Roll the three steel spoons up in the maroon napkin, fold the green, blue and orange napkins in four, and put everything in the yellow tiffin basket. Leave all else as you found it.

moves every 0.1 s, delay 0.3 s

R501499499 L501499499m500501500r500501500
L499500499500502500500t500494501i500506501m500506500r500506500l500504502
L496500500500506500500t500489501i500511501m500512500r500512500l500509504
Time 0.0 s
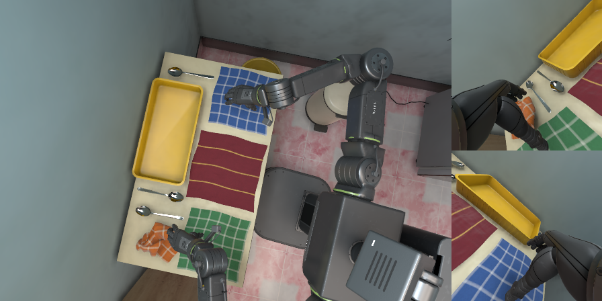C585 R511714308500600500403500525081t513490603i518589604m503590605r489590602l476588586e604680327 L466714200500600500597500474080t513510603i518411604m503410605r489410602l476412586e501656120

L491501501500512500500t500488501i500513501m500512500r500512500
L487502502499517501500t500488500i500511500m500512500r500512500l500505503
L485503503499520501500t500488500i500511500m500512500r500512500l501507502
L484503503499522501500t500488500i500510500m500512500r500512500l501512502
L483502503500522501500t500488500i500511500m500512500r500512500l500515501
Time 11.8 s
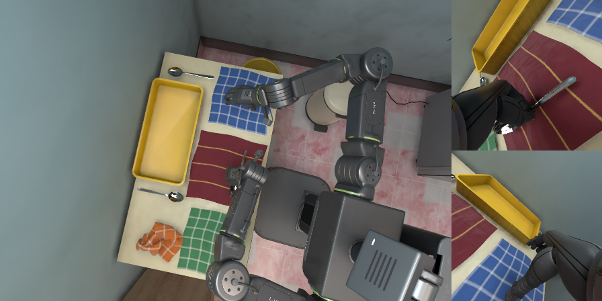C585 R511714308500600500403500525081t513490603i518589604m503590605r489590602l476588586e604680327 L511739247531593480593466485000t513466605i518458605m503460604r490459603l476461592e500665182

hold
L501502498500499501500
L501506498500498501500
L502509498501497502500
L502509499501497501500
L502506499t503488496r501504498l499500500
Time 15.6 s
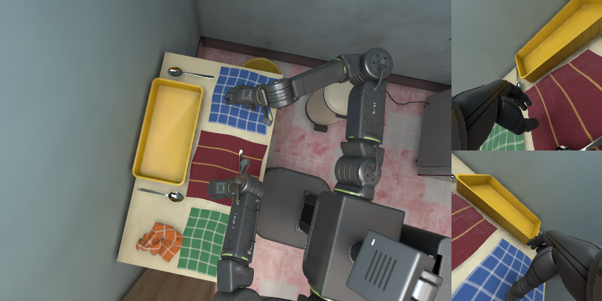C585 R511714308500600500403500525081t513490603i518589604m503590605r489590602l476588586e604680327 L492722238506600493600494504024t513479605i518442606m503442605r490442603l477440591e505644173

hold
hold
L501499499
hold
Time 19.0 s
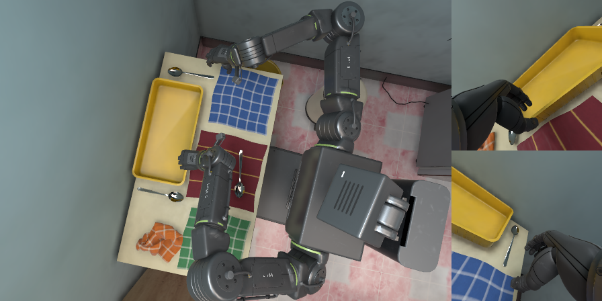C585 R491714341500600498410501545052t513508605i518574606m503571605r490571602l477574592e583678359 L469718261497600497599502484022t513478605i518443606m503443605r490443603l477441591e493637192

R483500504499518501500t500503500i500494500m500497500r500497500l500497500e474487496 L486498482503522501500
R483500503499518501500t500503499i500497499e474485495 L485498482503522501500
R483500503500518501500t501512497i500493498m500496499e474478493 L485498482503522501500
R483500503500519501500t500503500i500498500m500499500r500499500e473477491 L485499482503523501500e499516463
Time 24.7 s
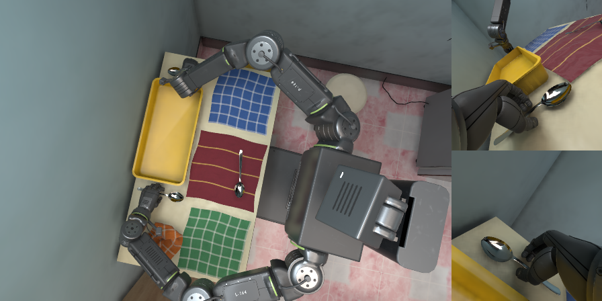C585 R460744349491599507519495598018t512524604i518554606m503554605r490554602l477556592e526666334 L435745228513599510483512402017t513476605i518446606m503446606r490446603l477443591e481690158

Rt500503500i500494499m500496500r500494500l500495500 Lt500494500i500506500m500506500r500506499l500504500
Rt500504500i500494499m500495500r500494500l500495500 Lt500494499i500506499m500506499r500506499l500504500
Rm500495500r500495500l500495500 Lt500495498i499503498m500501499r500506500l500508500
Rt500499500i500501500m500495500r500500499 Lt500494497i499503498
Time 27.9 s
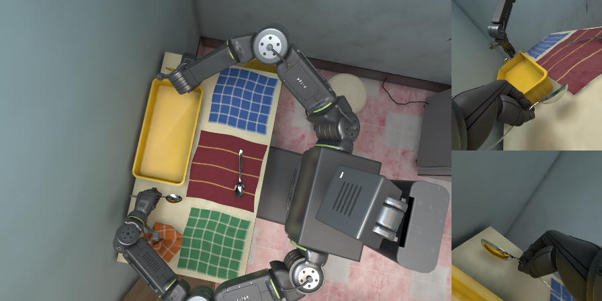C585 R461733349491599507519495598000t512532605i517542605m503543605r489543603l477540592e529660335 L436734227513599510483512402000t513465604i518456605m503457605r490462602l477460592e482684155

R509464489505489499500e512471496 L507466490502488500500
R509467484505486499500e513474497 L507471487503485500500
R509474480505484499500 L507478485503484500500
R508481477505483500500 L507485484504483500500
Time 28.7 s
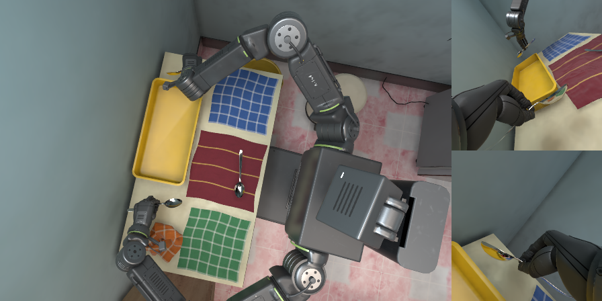C585 R464718341489599513496486599000t513533604i517542605m503543605r490541602l477540592e536647334 L438720221509598517506516401000t513465604i518456605m503457605r490462602l477460592e488677142

R506496474504482501500 L507496483504483501500e520497476
R506496474504482501500 L507497484504483501500e520498478
R506497474504483501500 L506497484504482502500e521499478
R506498473504483501500 L507498485504482502500
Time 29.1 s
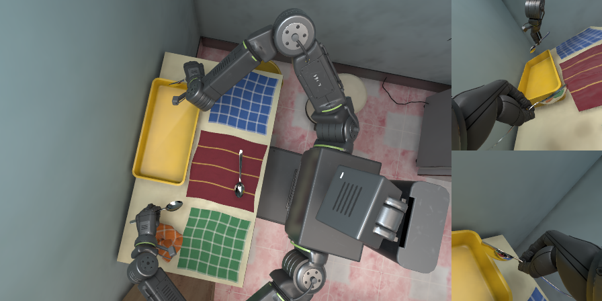C585 R466716333486598516476481595000t513533604i517542605m503543605r490541602l477540592e539643334 L440718216504597523525521406000t513465604i518456605m503457605r490462602l477460592e494676133

R506498472504482502500 L507497485504482502500
R506499471504482502500 L507498486504483502500
R505499470504482502500 L507498487503483503500
R505500470504482502500 L507499488503483503500
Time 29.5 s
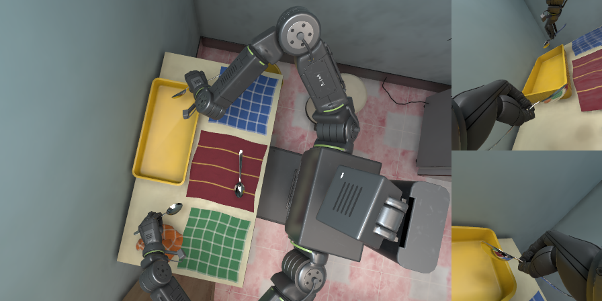C585 R467715326482597518461476589000t513533604i517542605m503543605r490541602l477540592e540641333 L441717211498596527541525412000t513465604i518456605m503457605r490462602l477460592e502675125

R505501468504482503500 L507499489503482503500
R505502467504482503500 L507499490503482503500
R505503465504483503500e492496490 L506499491503482504500
R505503464503483503500e491497489 L506500492503483504500
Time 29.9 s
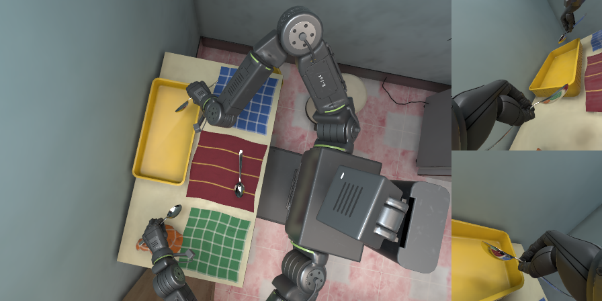C585 R469715315476595518442470576000t513533604i517542605m503543605r490541602l477540592e541639332 L443717206488595529558531425000t513465604i518456605m503457605r490462602l477460592e508675119

R505504463503483504500e489498488 L506500494503483504500
R504505462503482504500 L506501496503483504500
R504506461503482504500 L505500497502482504500
R504507460503482504500 L505501498502482505500
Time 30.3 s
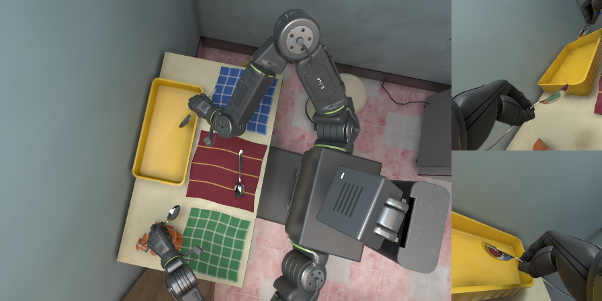C585 R470716303469593517430465562000t513533604i517542605m503543605r490541602l477540592e539638329 L445717203479593529571535439000t513465604i518456605m503457605r490462602l477460592e513677116

R504507460502482504500 L505501499502482505500
R504507460502482504500 L505501500502482505500
R504507461502483504500 L505501500502483505500
R503506465501485504500 L504501501502485504500
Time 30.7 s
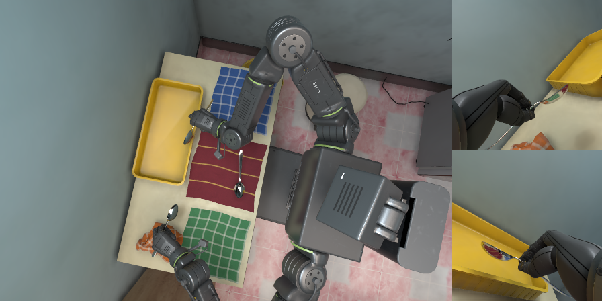C585 R470718290462591514421460546000t513533604i517542605m503543605r490541602l477540592e534638325 L446718202469591526580540454000t513465604i518456605m503457605r490462602l477460592e515679114

R503505471501487504500 L504501501501488504500
R503504477500490503500t499504499r500501500l500499500e490503489 L503501501501490503500
R503502485500493502500 L503500501500493502500
R502501492
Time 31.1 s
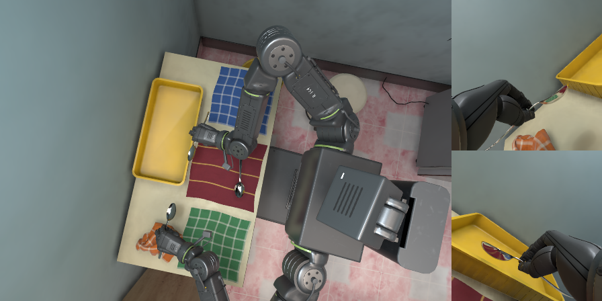C585 R471720278455589508416455529000t513533604i517542605m503543605r490541602l477540592e529640321 L447719201460589522584545471000t513465604i518456605m503457605r490462602l477460592e514680115

hold
hold
hold
hold
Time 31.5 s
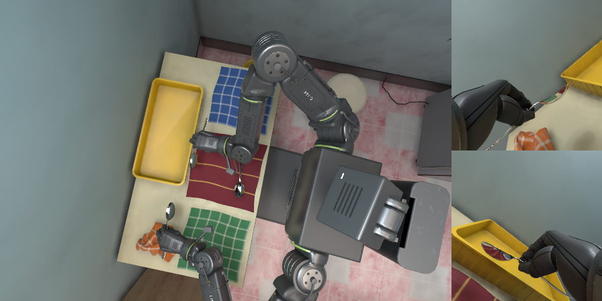C585 R471721272453588505415453523000t512533605i517542605m503543605r490542602l477540592e526641317 L447719201457588519585547477000t513465604i518456605m503457605r490462602l477460592e511680117

hold
hold
hold
hold
R501500501 B496500500
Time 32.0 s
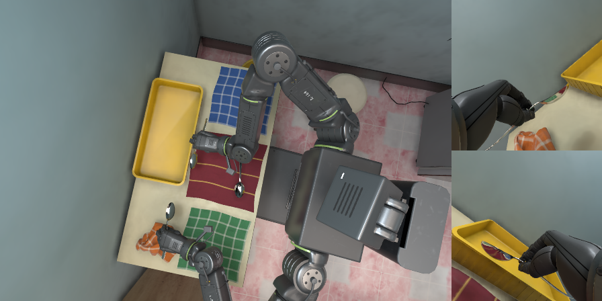C585 R471721272453588505415453523000t512533605i517541605m503543605r490542602l477540592e526641317 L447719201457588519585547477000t513465604i518456605m503457605r490462602l477460592e511680117

B485500500
R502499501 B470500500
B455500500
Rt501505499r500501500 B445500500
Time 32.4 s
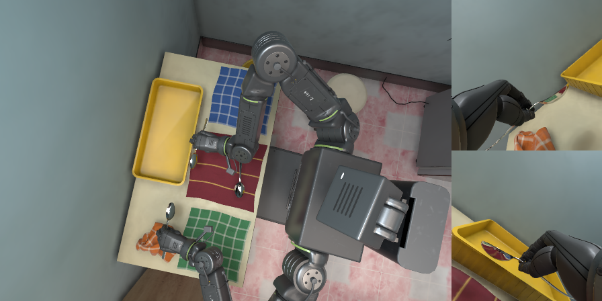C585 R472721272453588505414453523000t512533605i517541605m503543605r490542602l477540592e526641317 L447719201457588519586547477000t513465604i518456605m503457605r490462602l477460592e512680117

B441500500
B443500500
B450500500
B461500500
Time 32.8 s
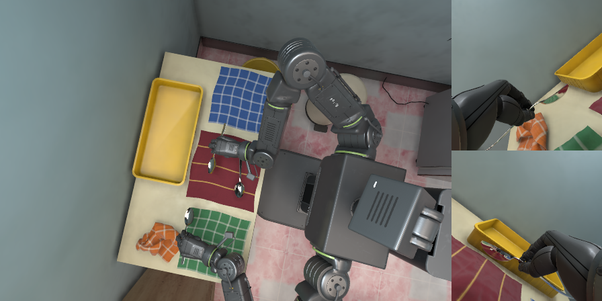C585 R491721267453588505415453523000t512533605i517541605m503543605r490542602l477540592e542641313 L467718196456588519585547477000t513465604i518456605m503457605r490462602l477460592e528680112

B476500500
hold
hold
hold
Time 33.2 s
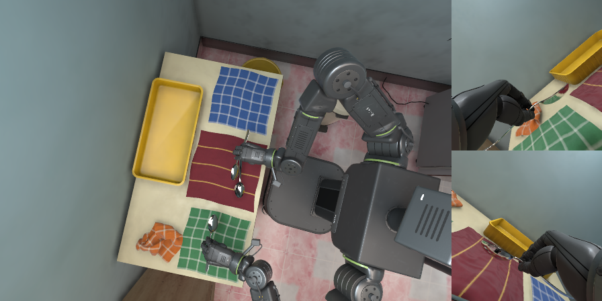C585 R510721262453588505415453523000t512533605i517541605m503543605r490543602l477540592e563641308 L486718191456588519585547477000t513465604i518456605m503457605r490462602l477460592e548680107

hold
hold
hold
hold
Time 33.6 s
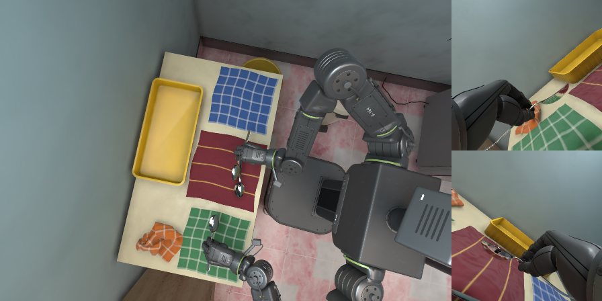C585 R509722263453588505414454523000t512533605i517541605m503543605r490543602l477540592e565641307 L485719191457588519586546477000t513465604i518456605m503457605r490462602l477460592e550680107

hold
hold
hold
hold
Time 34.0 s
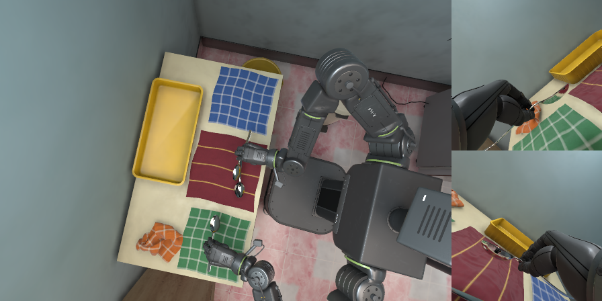C585 R510721262453588505415453523000t512533605i517541605m503543605r490543602l477540592e565641307 L486719191457588519585547477000t513465604i518456605m503457605r490462602l477460592e550680107

R502502497499499501500
R502505493498498501500
R503510487497496501500
R503512483496495502500
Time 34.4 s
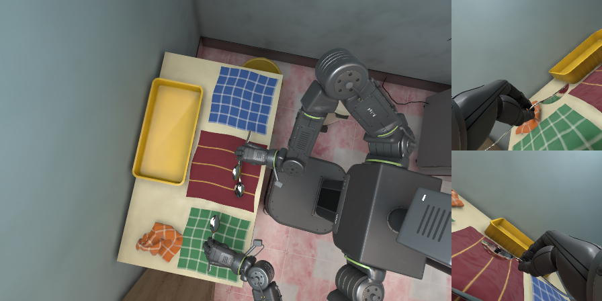C585 R510721262453588505415453523000t512533605i517541605m503543605r490543602l477540592e565641307 L486719191457588519585547477000t513465604i518456605m503457605r490462602l477460592e550680107

R504515480495494502500
R504515480495494502500
R504517480496494502500
R504519482496495502500
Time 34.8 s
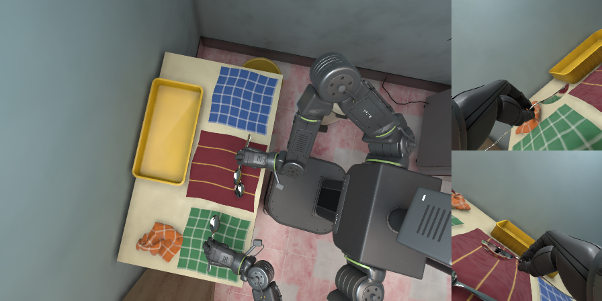C585 R510724258452588500414453521000t512533605i517541605m503543605r490543602l477540592e562644306 L486719191457588519585547477000t513465604i518456605m503457605r490462602l477460592e550680107

R504521484e483515482
R504522486498498501500e484507471
R504520488e485501465
R503518491e488499465
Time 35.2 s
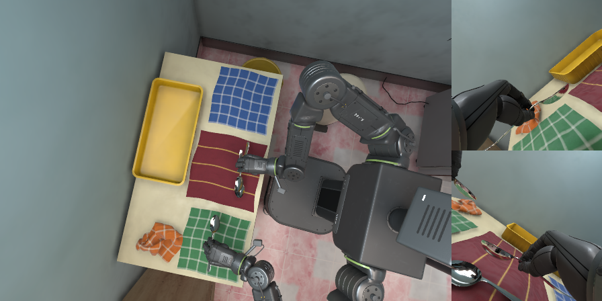C585 R511730251450586493414452518000t512533605i517541605m503543605r490543602l477540592e557650304 L486719191457588519585547477000t513465604i518456605m503457605r490462602l477460592e550680107

R503515494e491498470
R502512496e494498474
Re497498483
hold
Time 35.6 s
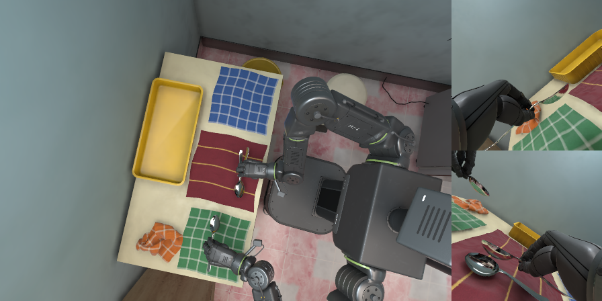C585 R512737247450586492414451517000t512533605i517541605m503543605r490543602l477540592e552652294 L486719191457588519585547477000t513465604i518456605m503457605r490462602l477460592e550680107

hold
hold
R502502500
R502504500501500499500
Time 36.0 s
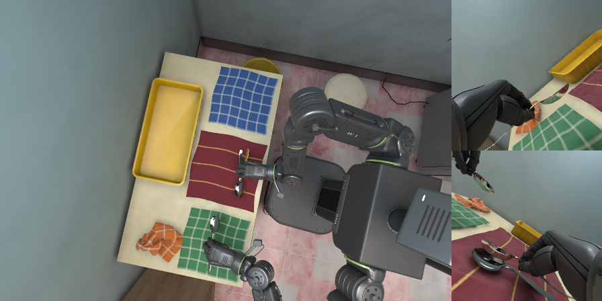C585 R512739246450586492414451517000t512533605i517541605m503543605r490543602l477540592e551651287 L486719191457588519585547477000t513465604i518456605m503457605r490462602l477460592e550680107

R502506499502499498500
R501506499t500505498r500501500l499500500
R501504500502500499500t500506498i500496499m500498500
hold
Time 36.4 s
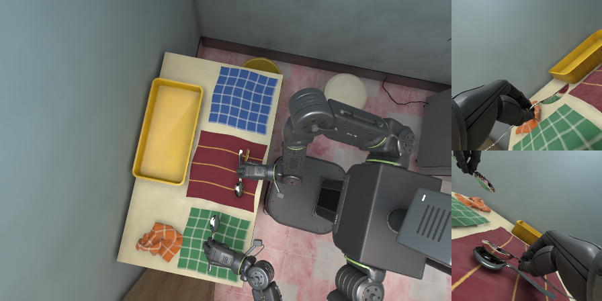C585 R512740246450586492414452517000t512533605i517541605m503543605r490543602l477540592e550652287 L486719191457588519585547477000t513465604i518456605m503457605r490462602l477460592e550680107

hold
hold
hold
Rt500504499i500498500l500499500
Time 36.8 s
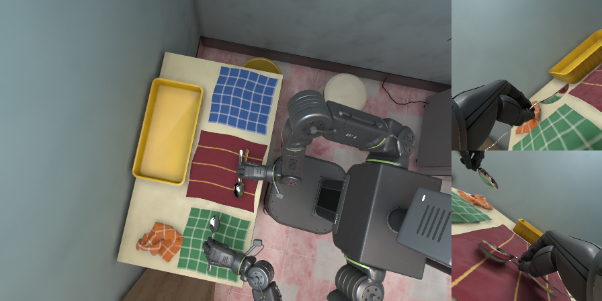C585 R512742246451587494413453516000t512533605i518541605m503541605r490544602l476540592e550653286 L486719191457588519585547477000t513465604i518456605m503457605r490462602l477460592e550680107

Rt500501500i500499500l500499500
Rt500499500i500501500m500501500r500501500l500501500
Rt500499500m500502500r500502500l500501500
Rt500498499i500502500m500503500r500503500l500503500
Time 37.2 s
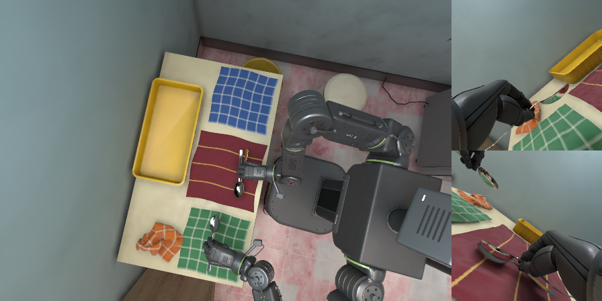C585 R512742246451587494413453516000t512533605i518541605m503541605r490544602l476540592e550653286 L486719191457588519585547477000t513465604i518456605m503457605r490462602l477460592e550680107

Rt500498499i500503500m500503500r500503500l499504500
Rt500493499i500510500m500508500r500507500l500509500
Rt500489500i500514501m500511500r500511500l500518500
Rt501488500i500514500m500511500l500514500
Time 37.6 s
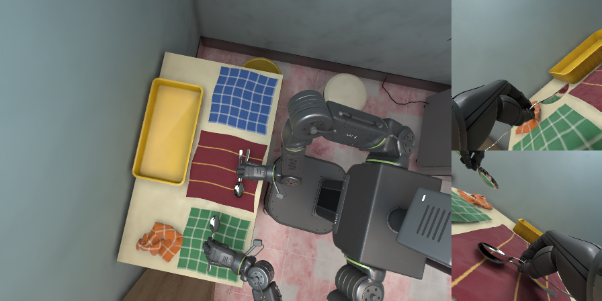C585 R512742246451587494413453516000t512531605i518542605m503543605r490546602l476542592e550653286 L486719191457588519585547477000t513465604i518456605m503457605r490462602l477460592e550680107

Rt501493500m500510500r500508501l500507499
Rt500498500l501505499
R501500500
Rt500501500
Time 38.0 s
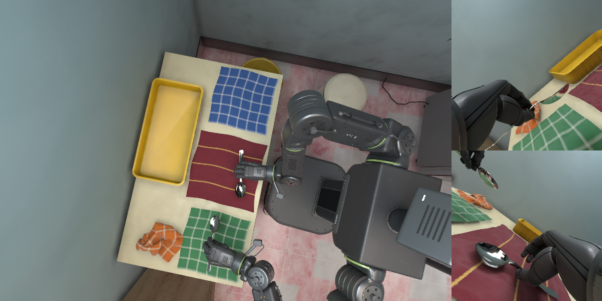C585 R512742246451587494413453516024t512519604i518557605m503555605r490557602l476558592e550653286 L486719191457588519585547477000t513465604i518456605m503457605r490462602l477460592e550680107

hold
hold
R501499500
R500499498500500499500
R500498497
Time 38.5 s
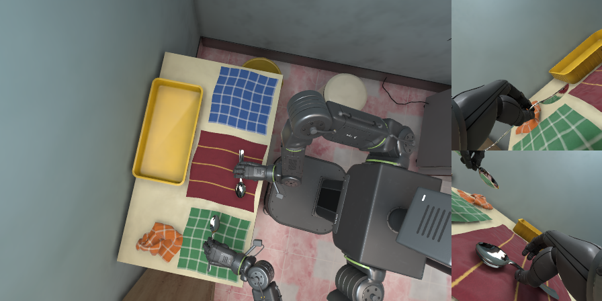C585 R512742246451587494413453516028t513519604i518559605m503560605r490560602l477562592e550653286 L486719191457588519585547477000t513465604i518456605m503457605r490462602l477460592e550680107

R499498495
R498498495499500499500
R497498495
R496499497
R496499499500500499500
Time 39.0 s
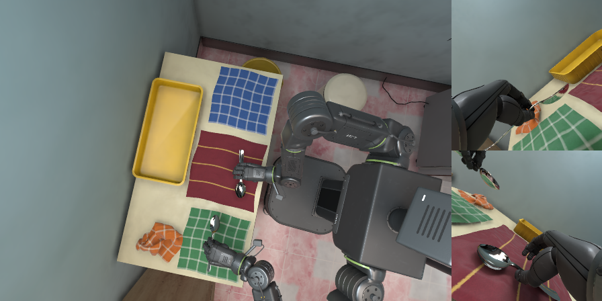C585 R512741245452588494413453516028t513519604i518559605m503560605r490560602l477562592e550652285 L486719191457588519585547477000t513465604i518456605m503457605r490462602l477460592e550680107

R495499500
R495499501500499499500e501502508
R495499501e500505512
R496499501e500507515
